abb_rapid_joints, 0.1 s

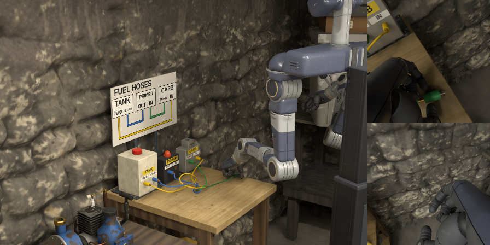R joints -4 22 47 112 30 -103 -1, 465 -271 261, 16 59 -79, 97 -26 -1, 13, tips 18 27 106, 18 67 108, 6 44 74, -10 40 66, -21 39 59. L joints -3 0 -9 85 -8 -45 39, 484 113 3, 8 -27 -96, -96 -29 1, 13, tips 17 -27 107, 17 -67 108, 6 -43 74, -10 -40 66, -21 -39 60. Torso joints 738. Base. Camera -1306 1458 907, 82 -49 -28, -52 -86 0
T_ROB_R: MoveAbsJ [-4.5,22.5,46.8,111.7,30.4,-102.8,-1.4], vmax, fine, tool0;
T_ROB_R: g_MoveTo 13.0;
T_ROB_R: Set_thumb [17.5,27.2,106.1];
T_ROB_R: Set_index [17.6,66.7,107.9];
T_ROB_R: Set_middle [6.5,43.7,74.2];
T_ROB_R: Set_ring [-9.7,40.4,66.1];
T_ROB_R: Set_little [-21.0,39.2,59.4];
T_ROB_L: MoveAbsJ [-3.4,-0.2,-9.0,84.5,-7.9,-45.1,38.5], vmax, fine, tool0;
T_ROB_L: g_MoveTo 13.0;
T_ROB_L: Set_thumb [17.4,-27.3,106.7];
T_ROB_L: Set_index [17.2,-67.1,107.7];
T_ROB_L: Set_middle [6.2,-43.5,74.3];
T_ROB_L: Set_ring [-9.6,-39.9,65.8];
T_ROB_L: Set_little [-21.3,-39.1,59.7];
Set_torso [738.5];
Set_base [0.0,0.0,0.0];

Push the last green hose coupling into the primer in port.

T_ROB_R: MoveAbsJ [-4.5,22.5,46.8,111.6,30.4,-102.8,-1.5], vmax, fine, tool0;
T_ROB_R: g_MoveTo 13.1;
T_ROB_R: Set_index [17.6,66.6,108.0];
T_ROB_R: Set_middle [6.5,43.8,73.6];
T_ROB_R: Set_ring [-9.7,40.4,66.6];
T_ROB_R: Set_little [-20.8,39.2,59.6];
T_ROB_L: MoveAbsJ [-3.4,-0.1,-8.9,83.5,-7.9,-44.1,38.6], vmax, fine, tool0;
T_ROB_L: g_MoveTo 13.2;
T_ROB_L: Set_thumb [17.3,-27.4,106.8];
T_ROB_L: Set_index [17.2,-66.5,107.6];
T_ROB_L: Set_middle [6.2,-43.6,74.5];
T_ROB_L: Set_ring [-9.7,-39.6,65.3];
T_ROB_L: Set_little [-20.8,-39.3,60.1];
